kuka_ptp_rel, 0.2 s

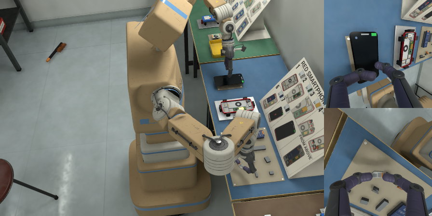R joints 133 63 -131 127 -75 10 27, 309 -391 35, 0 1 -100, -53 85 0, 20, tips 0 -20 130, 0 17 130. L joints 112 36 -107 116 -49 14 -95, 371 104 72, 0 -47 -88, 0 -88 47, 0, tips 0 0 146, 0 -11 109. Torso joints 374. Base. Camera 24 -1007 1201, -1 64 -77, 99 -9 -9

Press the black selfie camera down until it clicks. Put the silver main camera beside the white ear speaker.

R: PTP_REL {A1 -0.38, A2 -5.75, A3 3.47, A4 -0.12, A5 0.77, A6 3.37, A7 0.43}
R: GRIP(5.2)
L: PTP_REL {A1 -0.02, A2 -0.02, A3 -0.01, A4 -0.08, A5 0.00, A6 0.04, A7 -0.05}
